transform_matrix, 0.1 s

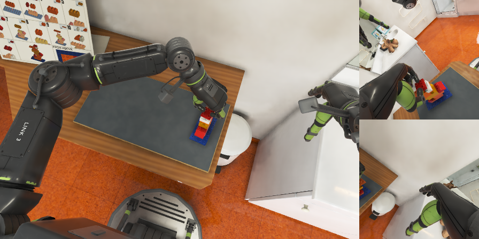R 488 -314 1064, 0 0 -100, 100 0 0, 96, tips 15 -12 123, 21 106 124, 4 106 125, -13 107 122, -28 104 102. L 475 -79 923, -2 -1 -100, 18 98 -1, 8, tips 17 -31 106, 18 -62 108, 6 -45 63, -10 -43 56, -22 -42 51. Base. Camera 193 -85 1563, 34 12 -93, 32 -95 0
right matrix: 0.000 1.000 -0.001 0.488 1.000 0.000 0.002 -0.314 0.002 -0.001 -1.000 1.064; gripper: 0.096; thumb: 0.015 -0.012 0.123; index: 0.021 0.106 0.124; middle: 0.004 0.106 0.125; ring: -0.013 0.107 0.122; little: -0.028 0.104 0.102
left matrix: -0.983 0.183 -0.020 0.475 0.183 0.983 -0.010 -0.079 0.018 -0.014 -1.000 0.923; gripper: 0.008; thumb: 0.017 -0.031 0.106; index: 0.018 -0.062 0.108; middle: 0.006 -0.045 0.063; ring: -0.010 -0.043 0.056; little: -0.022 -0.042 0.051
base: 0.000 0.000 0.000

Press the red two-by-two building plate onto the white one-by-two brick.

right matrix: 0.000 1.000 -0.002 0.488 1.000 0.000 0.002 -0.314 0.002 -0.002 -1.000 1.064
left matrix: -0.983 0.184 -0.019 0.475 0.184 0.983 -0.012 -0.079 0.017 -0.015 -1.000 0.917; gripper: 0.000; thumb: 0.016 -0.034 0.104; index: 0.019 -0.057 0.105; ring: -0.010 -0.042 0.056
